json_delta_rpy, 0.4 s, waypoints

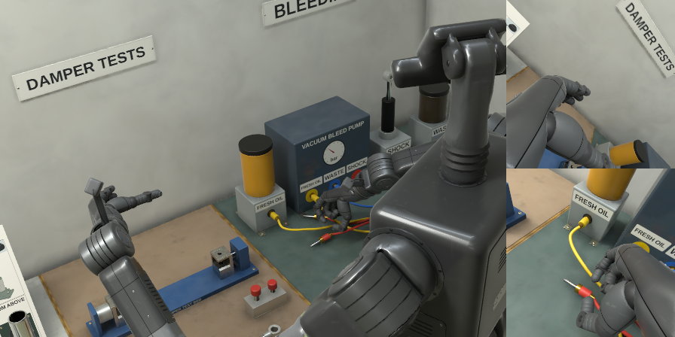R 438 -323 52, 6 32 -95, 98 -19 0, 12, tips 17 28 106, 18 66 107, 7 43 74, -10 40 66, -21 39 59. L 589 140 387, 14 -97 -17, -96 -18 21, 96, tips 15 12 123, 21 -106 124, 4 -106 125, -13 -107 122, -28 -104 102. Base. Camera -305 806 1124, 55 -63 -54, -79 -61 -8

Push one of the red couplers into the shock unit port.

{"right": {"position": {"x": -0.1, "y": 0.4, "z": -4.7}, "rotation": {"roll": 0.1, "pitch": 0.0, "yaw": 0.0}, "grip": 0.13, "thumb": {"thumb_x": 0.1, "thumb_y": -0.2, "thumb_z": 0.0}, "index": {"index_x": -0.5, "index_y": 0.0, "index_z": 0.6}, "middle": {"middle_x": 0.0, "middle_y": 0.0, "middle_z": 0.1}, "ring": {"ring_x": 0.0, "ring_y": 0.0, "ring_z": -0.1}, "little": {"little_x": 0.5, "little_y": 0.1, "little_z": -0.3}}, "left": {"position": {"x": -0.3, "y": 0.2, "z": 0.1}, "rotation": {"roll": -0.1, "pitch": 0.0, "yaw": 0.0}}, "base": {"forward": 0.3, "left": 0.1, "turn_left": 0.0}}
